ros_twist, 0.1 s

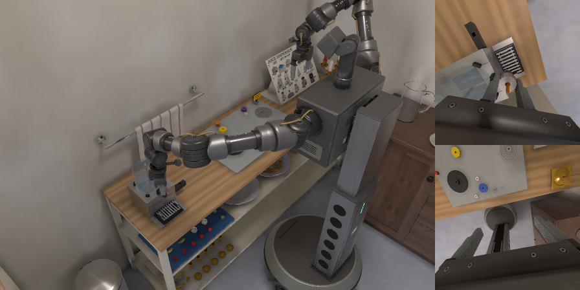R 372 -201 1176, 0 0 -100, 0 -100 0, 110. L 463 628 910, 0 0 -100, -80 60 0, 33. Base. Camera -489 1159 2094, 55 -50 -66, -70 -72 -4

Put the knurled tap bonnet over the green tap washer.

right_twist: {linear: {x: 0.000, y: 0.000, z: 0.000}, angular: {x: 0.00, y: 0.00, z: 0.00}}
right_gripper: {position: 0.110}
left_twist: {linear: {x: -0.010, y: 0.002, z: 0.000}, angular: {x: 0.00, y: 0.00, z: -0.87}}
left_gripper: {position: 0.023}
cmd_vel: {linear: {x: 0.000, y: 0.000}, angular: {z: 0.00}}
